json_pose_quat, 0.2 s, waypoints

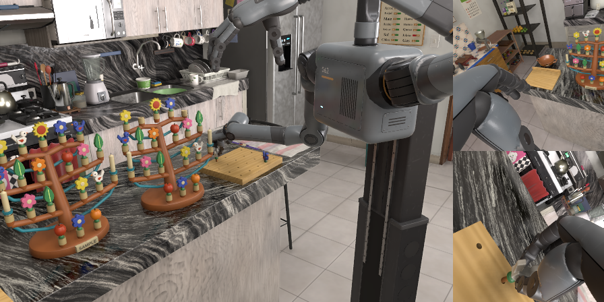R 249 -733 75, -11 -33 -94, 68 -71 18, 4, tips 17 32 123, 25 60 125, 6 44 72, -13 40 64. L 531 277 641, -3 -34 -94, -96 26 -7, 96, tips 17 13 122, 29 -106 123, 6 -107 125, -18 -107 121. Base. Camera 836 969 743, -33 -88 -35, -93 36 -3
{"right": {"position": [0.249, -0.733, 0.075], "rotation": [0.139, 0.918, 0.354, -0.111], "gripper": 0.004, "thumb": [0.017, 0.032, 0.123], "index": [0.025, 0.060, 0.125], "middle": [0.006, 0.044, 0.072], "ring": [-0.013, 0.040, 0.064]}, "left": {"position": [0.531, 0.277, 0.641], "rotation": [0.115, 0.595, -0.785, 0.130], "gripper": 0.096, "thumb": [0.017, 0.013, 0.122], "index": [0.029, -0.106, 0.123], "middle": [0.006, -0.107, 0.125], "ring": [-0.018, -0.107, 0.121]}, "base": [0.000, 0.000, 0.000]}

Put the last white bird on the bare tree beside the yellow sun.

{"right": {"position": [0.281, -0.735, 0.145], "gripper": 0.000, "thumb": [0.018, 0.038, 0.122], "index": [0.024, 0.053, 0.123], "middle": [0.006, 0.044, 0.069], "ring": [-0.013, 0.040, 0.061]}, "left": {"position": [0.530, 0.277, 0.640], "rotation": [0.111, 0.595, -0.786, 0.126]}, "base": [0.000, 0.000, -0.001]}
